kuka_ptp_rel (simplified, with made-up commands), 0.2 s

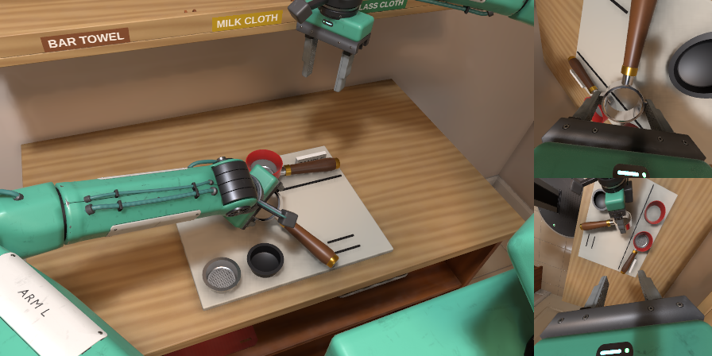R joints 115 25 -98 86 -67 94 118, 609 -89 313, -2 2 -100, 85 53 -1, 55. L joints 91 36 -108 116 57 -43 121, 560 22 63, 37 -48 -80, -31 75 -59, 81. Torso joints 555. Base. Camera 43 282 759, 61 -31 -73, -37 -93 8

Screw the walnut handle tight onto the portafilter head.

L: PTP_REL {A1 3.84, A2 -7.59, A3 -1.87, A4 -7.25, A5 17.54, A6 -10.71, A7 -6.47}
L: GRIP(70.5)
